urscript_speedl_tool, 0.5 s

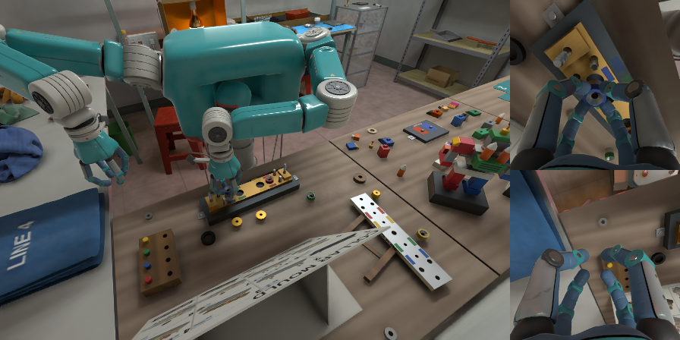R -359 392 409, 0 100 0, 82 0 -57, 24, tips 0 -18 123, 19 0 123, 0 19 123, -19 0 123. L -97 504 463, 0 100 1, -61 -1 79, 19, tips 0 16 122, 16 0 122, 0 -17 122, -17 0 122. Base. Camera 576, -2 68 73, 100 3 0

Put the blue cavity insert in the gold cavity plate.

speedl(in_tool([0.000, 0.000, 0.000, 0.00, 0.00, 0.00]), a=5) # right
rq_move(205) # right
set_thumb([0.000, 0.000, 0.000]) # right
set_index([0.000, 0.000, 0.000]) # right
set_middle([0.000, 0.000, 0.000]) # right
set_ring([0.000, 0.000, 0.000]) # right
speedl(in_tool([0.000, 0.003, 0.029, -0.01, 0.03, 0.00]), a=5) # left
rq_move(246) # left
set_thumb([0.000, 0.000, 0.000]) # left
set_index([0.000, 0.000, 0.000]) # left
set_middle([0.000, 0.000, 0.000]) # left
set_ring([0.000, 0.000, 0.000]) # left
set_base([0.000, 0.000, 0.000])
